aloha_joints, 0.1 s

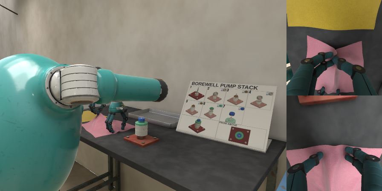R joints 99 27 -73 96 83 -90 -89, 423 50 17, 0 1 -100, -100 5 0, 55, tips 0 -37 146, 12 35 146, -12 35 146. L joints 88 78 -65 116 -86 87 56, 440 252 69, -1 0 -100, 100 -4 -1, 0, tips 0 3 143, 12 -11 145, -12 -6 145. Torso joints 438. Base. Camera -230 -763 356, 71 68 -15, 69 -72 1
[1.543, 1.361, -1.136, 2.024, -1.502, 1.524, 0.982, 0.00, 0.000, 0.003, 0.143, 0.012, -0.011, 0.145, -0.012, -0.006, 0.145, 1.722, 0.480, -1.266, 1.669, 1.442, -1.567, -1.554, 0.43, 0.000, -0.037, 0.146, 0.012, 0.035, 0.146, -0.012, 0.035, 0.146, 0.438, 0.000, 0.000, 0.000]

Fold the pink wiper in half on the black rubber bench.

[1.545, 1.361, -1.135, 2.022, -1.501, 1.525, 0.980, 0.00, 0.000, -0.022, 0.124, 0.012, 0.010, 0.135, -0.012, 0.016, 0.133, 1.720, 0.480, -1.270, 1.669, 1.435, -1.563, -1.559, 0.30, 0.000, -0.026, 0.146, 0.012, 0.025, 0.147, -0.012, 0.025, 0.147, 0.437, 0.000, 0.000, 0.000]
